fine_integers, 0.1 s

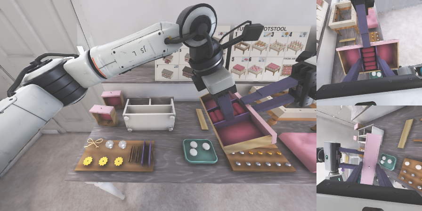R 401 -282 264, 0 82 -58, 0 -58 -82, 49. L 401 -213 252, 1 -57 -82, -100 0 -1, 60. Base. Head 0 42. Camera 154 0 489, 74 0 -67, 0 -100 0
40082,-28196,26392,-21874,-32,-38,4949,40119,-21252,25239,18789,-18849,5927,5982,0,0,0,16,7341

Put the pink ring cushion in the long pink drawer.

40074,-28197,26456,-21838,-34,-41,3951,40117,-20451,26339,18789,-18855,5936,5982,-4,-6,-4,14,7338
